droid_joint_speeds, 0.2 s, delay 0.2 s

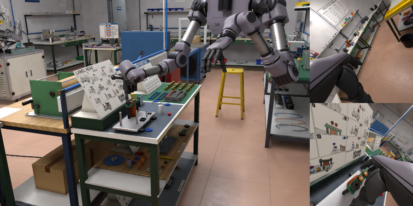R joints 31 -2 54 -34 -110 124, 498 -354 960, -3 -3 -100, -60 -80 4, 70, tips 14 -12 123, 26 103 125, 5 44 74, -11 40 66, -27 38 59. L joints 14 27 138 -160 104 -172, 438 231 1196, 13 16 -98, -99 11 -12, 96, tips 15 12 123, 26 -105 124, 5 -106 125, -16 -106 122, -40 -102 103. Torso joints 627. Base. Camera 1345 1000 1424, -58 -76 -30, -79 62 -2

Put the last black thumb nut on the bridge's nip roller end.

[-0.16, 0.26, 0.23, 0.05, -0.06, -0.31, 0.45, -0.003, 0.036, 0.001, -0.004, -0.035, 0.001, 0.000, 0.000, 0.000, 0.000, 0.000, 0.000, 0.000, 0.000, 0.000, 0.00, 0.01, 0.00, 0.00, 0.00, 0.00, 0.00, 0.000, 0.000, 0.000, 0.000, 0.000, 0.000, 0.000, 0.000, 0.000, 0.000, 0.000, 0.000, 0.000, 0.000, 0.000, 0.000, 0.000, 0.000, 0.00]
